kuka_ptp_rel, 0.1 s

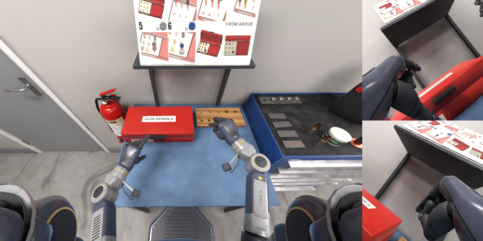R joints 17 -14 0 109 -91 48 94, 471 -140 1072, 71 42 -57, 49 29 82, 0, tips 21 44 80, 18 47 124, 6 43 74, -10 40 66, -23 39 60. L joints 17 -30 6 104 109 -49 -113, 401 168 994, 74 -32 -59, -54 23 -81, 71, tips 15 12 123, 16 -104 124, 7 -44 74, -10 -40 66, -21 -39 60. Torso joints 718. Base. Head 0 52. Camera 106 0 1572, 62 0 -79, 0 -100 0

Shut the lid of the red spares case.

L: PTP_REL {A1 0.13, A2 -2.39, A3 0.99, A4 3.34, A5 -0.94, A6 0.31, A7 1.93}
L: GRIP(71.6)
